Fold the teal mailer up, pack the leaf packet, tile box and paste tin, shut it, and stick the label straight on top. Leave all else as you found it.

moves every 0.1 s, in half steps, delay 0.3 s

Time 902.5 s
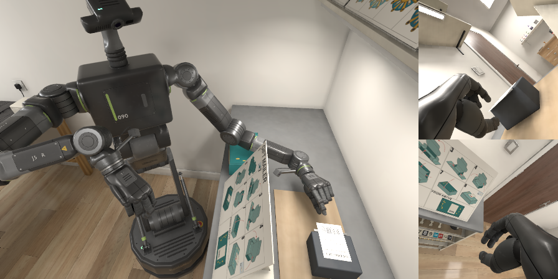C539 R450629334496599488584497446012t515533624i523560625m506560625r490540566l478539560e354590334 L591674358521554419508582557018t515477625i515430626m506457575r490460566l479461559e520653447

hold
hold
L497496500
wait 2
L498498484
L500498466
L500500458
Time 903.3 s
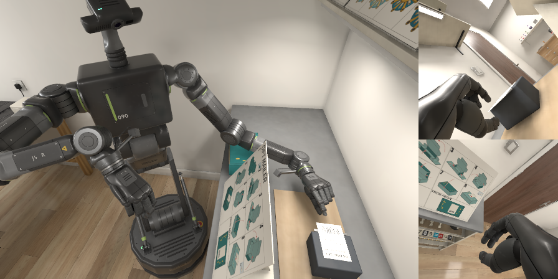C539 R450629334496599488584497446012t515533624i523560625m506560625r490540566l478539560e354590334 L591674358521554419509582557018t515477625i515430626m506457575r490460566l479461559e520653447

L503500460
L501498470
L498496479
L498496484
L500496486
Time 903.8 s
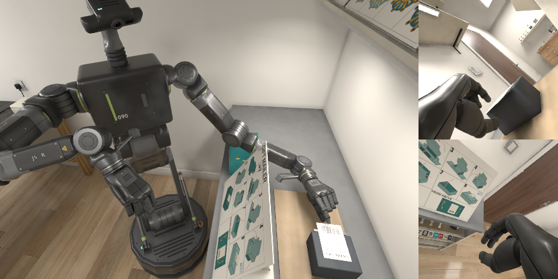C539 R450629334496599488584497446012t515533624i523560625m506560625r490540566l478539560e354590334 L592675350521554419508582557018t515477625i515430626m506457575r490460566l479461559e522650440

L497498492
L497496497
hold
hold
hold
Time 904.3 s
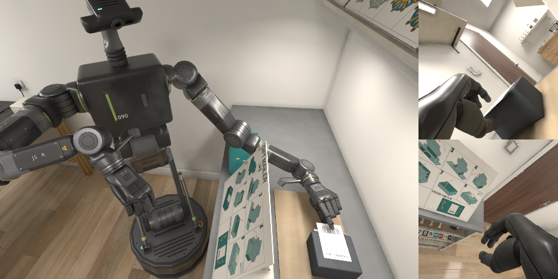C539 R450629334496599488584497446012t515533624i523560625m506560625r490540566l478539560e354590334 L592675346521554419509582557018t515477625i515430626m506457575r490460566l479461559e524647436

Lt500495500i500504500
Lt500493500i500506500
Li500506500
Lt500495500i500506500
Lt500495500i501507500
Lt500495500i501507500
Lt500495500i501507500
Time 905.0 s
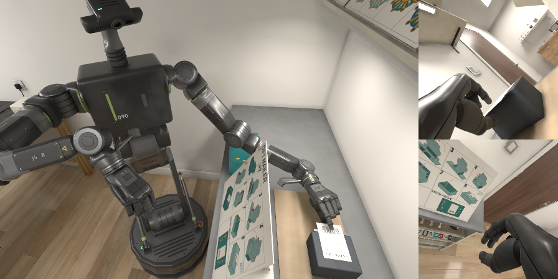C539 R450629334496599488584497446012t515533624i523560625m506560625r490540566l478539560e354590334 L592675346521554419509582557010t515471625i515435626m506457575r490460566l479461559e524647436

Lt500494500i501507500
Lt500494499i501506499
Lt500494499i500502499
L497498500t500495498i500507498m500500499
Lt501492497i502512496m500500498r500500498l500499499
